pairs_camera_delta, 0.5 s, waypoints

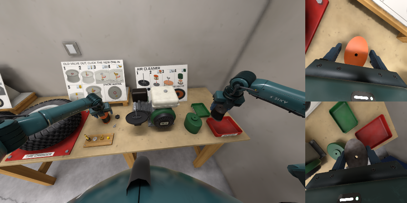R 361 41 556, 10 57 82, 97 14 -21, 58. L -340 91 717, -15 47 87, 92 -26 30, 85. Base. Head -5 42. Camera 592, 0 -74 -67

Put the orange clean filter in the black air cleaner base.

R: position x=+111 y=+54 z=+52 rotation rx=+5.4 ry=+23.1 rz=+19.0 grip=-8 | L: position x=+0 y=+0 z=+0 | base forward=+0 left=+0 turn_left=+0.0
